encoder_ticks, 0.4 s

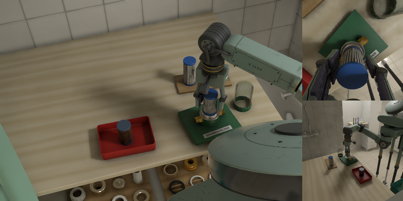R joints 72 109 -74 106 -67 99 -98, 658 -116 98, 0 0 -100, -68 -73 0, 55. Torso joints 608. Camera -120 273 1021, 67 -17 -72, -31 -95 -6
2872,3291,1205,3256,1288,3173,928,55,608

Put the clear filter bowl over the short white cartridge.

2867,3342,1253,3170,1336,3235,883,80,608
